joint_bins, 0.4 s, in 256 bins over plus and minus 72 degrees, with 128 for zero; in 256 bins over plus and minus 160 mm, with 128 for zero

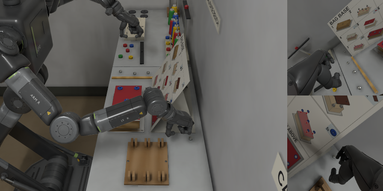R joints 42 22 -22 73 38 -69 -10, 613 -229 43, 0 0 -100, 92 39 0, 20, tips 16 23 106, 17 72 108, 6 44 74, -10 41 66, -22 39 59. L joints 65 75 -61 132 56 -75 57, 407 288 193, 0 0 -100, -100 0 0, 21, tips 17 -22 106, 17 -72 107, 6 -44 74, -10 -40 66, -21 -39 60. Torso joints 313. Base. Camera 525 -1117 862, -4 81 -58, 100 3 -2

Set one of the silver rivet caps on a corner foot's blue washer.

145 119 126 91 136 139 104 54 128 128 128 128 128 128 128 128 128 128 128 128 128 128 128 128 128 128 128 128 128 128 54 128 128 128 128 128 128 128 128 128 128 128 128 128 128 128 128 128 128 128
